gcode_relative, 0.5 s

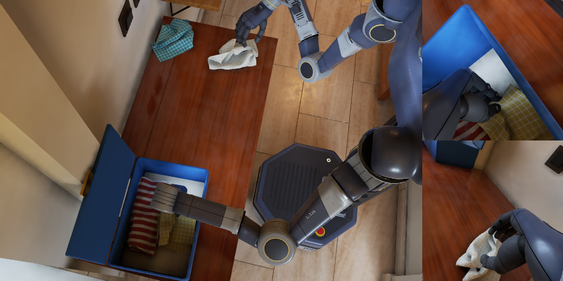R 431 -297 116, 1 25 -97, 75 63 17, 40, tips 15 19 125, 21 74 125, 4 74 125, -12 75 121, -27 77 109. L 533 350 48, -3 42 -91, -5 90 42, 0, tips 15 -39 125, 23 -51 126, 4 -49 126, -13 -47 122, -27 -49 109. Base. Camera 401 558 1233, 7 -37 -93, -97 -23 2

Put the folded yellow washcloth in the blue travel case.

T1 G91 G1 X0.0 Y0.0 Z0.0 A0.0 B0.0 C0.0 S39.8
T2 G91 G1 X1.1 Y-9.6 Z-18.6 A1.0 B0.1 C0.1 S0.0
